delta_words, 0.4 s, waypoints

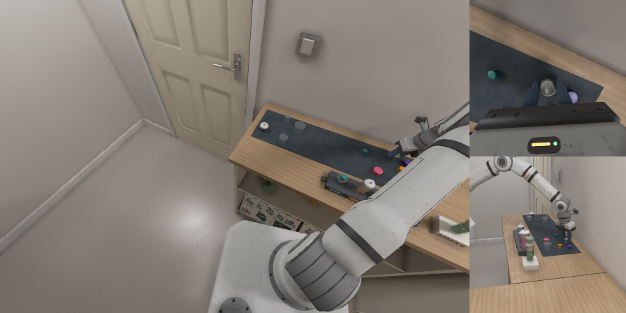R 705 677 470, 0 98 22, 100 0 0, 33. Base. Camera 1569, 0 83 56, 100 0 0

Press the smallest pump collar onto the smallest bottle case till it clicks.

R left 135 up 63 near 62 cw 18 close 10 B500500500
